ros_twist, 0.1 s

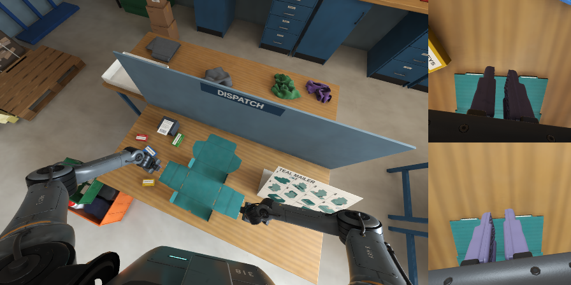R 176 -189 856, 0 0 -100, -99 13 0, 16. L 334 412 856, 0 -1 -100, 93 -37 0, 16. Base. Head 10 69. Camera 215 10 1814, 36 6 -93, 18 -98 0

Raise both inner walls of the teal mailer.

right_twist: {linear: {x: 0.009, y: -0.013, z: -0.001}, angular: {x: 0.01, y: 0.00, z: 0.03}}
right_gripper: {position: 0.016}
left_twist: {linear: {x: 0.015, y: 0.009, z: -0.001}, angular: {x: 0.00, y: 0.00, z: 0.00}}
left_gripper: {position: 0.016}
cmd_vel: {linear: {x: 0.000, y: 0.000}, angular: {z: 0.00}}
head: {pan: 0.00, tilt: 0.00}
